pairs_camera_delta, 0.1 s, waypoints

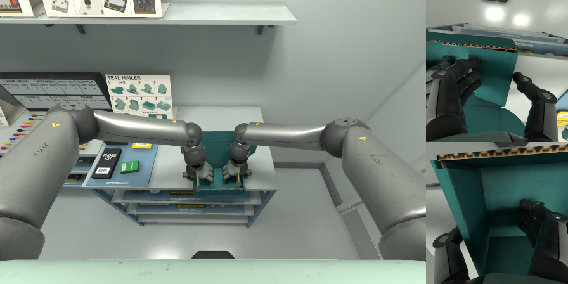R 111 173 838, 4 61 79, -100 5 0, 76, tips 0 -47 145, 23 47 147, 0 47 147, -23 47 147. L -60 164 772, 1 54 84, -100 1 0, 56, tips 0 38 145, 23 -38 147, 0 -36 146, -23 -36 147. Base. Head 0 52. Camera 1639, 0 -61 -79

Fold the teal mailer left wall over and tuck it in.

R: position x=+1 y=+6 z=+8 rotation rx=+0.5 ry=+1.4 rz=-0.5 grip=+4 thumb thumb_x=+0 thumb_y=-1 thumb_z=+0 index index_x=+0 index_y=+3 index_z=+1 middle middle_x=+0 middle_y=+3 middle_z=+0 ring ring_x=+0 ring_y=+4 ring_z=+0 | L: position x=-2 y=+5 z=+10 rotation rx=-1.3 ry=-4.9 rz=+3.9 grip=-41 thumb thumb_x=+0 thumb_y=-27 thumb_z=-8 index index_x=+0 index_y=+16 index_z=-3 middle middle_x=+0 middle_y=+15 middle_z=-3 ring ring_x=+0 ring_y=+15 ring_z=-3 | base forward=+0 left=+0 turn_left=+0.0 | head pan=-0.7 tilt=-0.1
